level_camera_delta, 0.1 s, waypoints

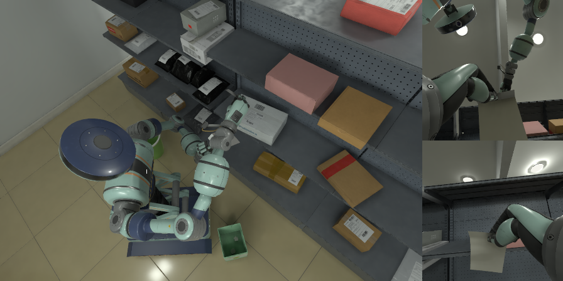R 25 777 666, 7 39 92, 68 -69 24, 0, tips 14 41 124, 17 51 125, 6 45 62, -10 43 55. L -98 1071 615, 79 -61 7, 57 77 30, 0, tips 16 -44 125, 16 -52 126, 6 -45 63, -10 -44 55. Camera 2091, -9 85 51, 99 10 0

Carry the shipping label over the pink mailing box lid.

R501532501500500500501t502514495i502487494m500500501r500500500 L500531500500498500500t513463478i508535480m500500501r500500500
